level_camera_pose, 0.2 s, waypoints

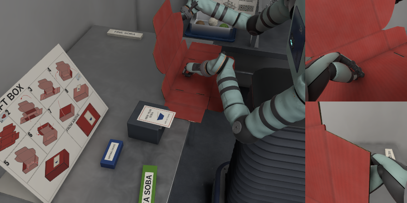R 69 644 1189, -23 62 -75, -95 1 30, 58, tips 12 2 104, 18 73 106, 4 73 105. L 156 741 1007, -4 86 50, 95 18 -24, 0, tips 12 -46 101, 20 -37 103, 2 -43 100. Base. Camera 1556, -1 67 75, 100 1 0
R517661547477562425405501530058t500500500i500500500m500500500 L539685502496586550595518476000t500500500i500500500m500500500 B500500500

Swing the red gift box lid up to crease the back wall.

R512666555469564430409501541059t499500500 L539688502497586550596517476000t505473478i497518489m501508498 B501500500
